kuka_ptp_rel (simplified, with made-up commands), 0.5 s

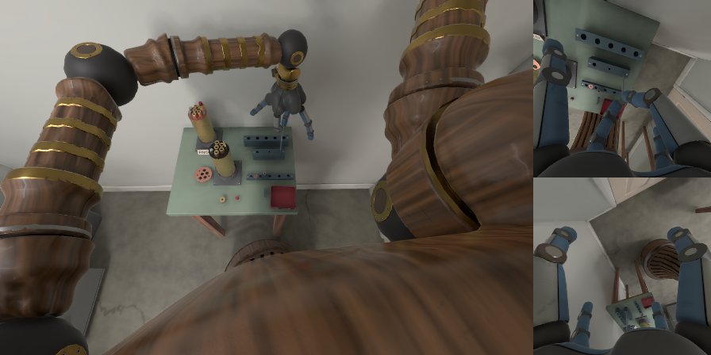R joints 30 107 84 117 72 87 -57, 108 -751 427, 0 0 -100, 0 100 0, 195, tips 0 -110 179, 109 0 179, 0 109 179, -109 0 179. L joints -8 88 -97 85 -90 83 44, 538 -270 225, -2 2 -100, 65 -76 -3, 7, tips 0 13 178, 128 0 172, 0 -14 179, -116 0 177. Torso joints 466. Base. Camera 94 -28 828, 39 -16 -91, -37 -93 0

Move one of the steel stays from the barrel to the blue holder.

L: PTP_REL {A1 -0.70, A2 -0.52, A3 -0.87, A4 -0.54, A5 -0.70, A6 -0.30, A7 0.29}
L: GRIP(0.0)
